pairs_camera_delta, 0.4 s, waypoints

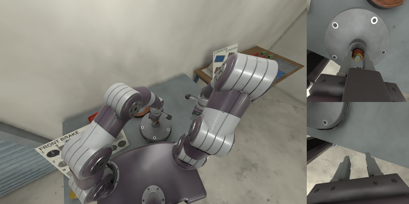R 270 91 676, 0 59 81, 51 -70 50, 42. L 18 131 733, 0 57 82, 64 -63 44, 32. Base. Camera 845, 0 -59 -81

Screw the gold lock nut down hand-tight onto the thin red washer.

R: position x=-1 y=+0 z=+0 rotation rx=+0.3 ry=+0.3 rz=-0.2 | L: position x=+0 y=+0 z=+0 rotation rx=+0.0 ry=-27.5 rz=-39.2 grip=-23 | base forward=+0 left=+0 turn_left=-0.1
